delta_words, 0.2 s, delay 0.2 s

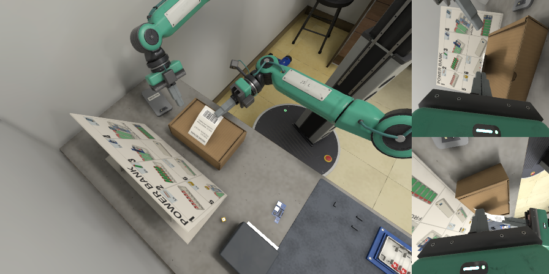R -102 554 397, 36 82 -45, 79 0 62, 0. L 29 564 357, -76 33 -56, 22 94 26, 0. Base. Camera 697, -2 90 43, 100 3 0

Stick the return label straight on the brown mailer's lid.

R right 24 down 10 near 36 open 1 L right 6 down 27 away 7 tipaway 0 open 1 B500500500
